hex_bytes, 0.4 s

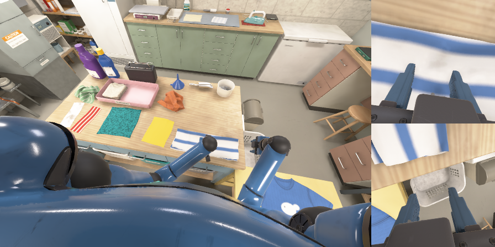R 398 687 267, 7 94 33, 19 -34 92, 48. L 134 762 329, 8 90 43, 98 1 -20, 56. Base. Camera 798, 0 85 53, 100 0 0

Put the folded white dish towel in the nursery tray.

8008008008008008007C97B58038C7800800800663800800800
